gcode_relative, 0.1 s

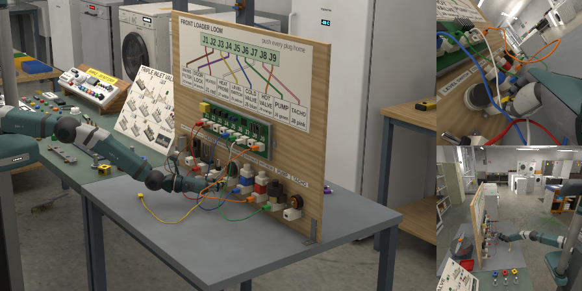R 612 685 79, 7 99 -12, 100 -7 -3, 4, tips 13 33 124, 16 59 125, 7 45 63. Base. Camera 2431 -573 995, -78 53 -33, 57 82 -1

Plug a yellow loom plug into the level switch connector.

G91 G1 X0.0 Y0.0 Z0.0 A0.0 B0.0 C0.0 S0.0
